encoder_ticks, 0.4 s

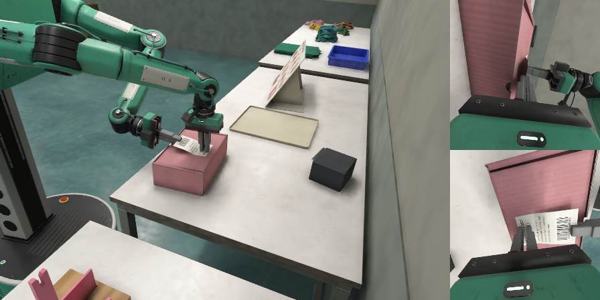R joints 91 6 -119 49 109 -68 -43, 759 -63 897, 3 0 -100, -99 12 -3, 7. L joints 74 9 -117 93 -12 -84 27, 662 -46 903, 98 -7 -18, 17 -1 98, 0. Torso joints 678. Base. Camera 961 -903 1422, -13 84 -52, 98 19 5
3080,2111,698,2609,3285,1275,1560,7,2886,2152,720,3104,1914,1093,2350,0,678,0,0,2048

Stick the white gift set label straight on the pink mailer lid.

3077,2110,698,2607,3284,1277,1559,8,2889,2155,723,3119,1917,1083,2345,14,677,0,0,2048
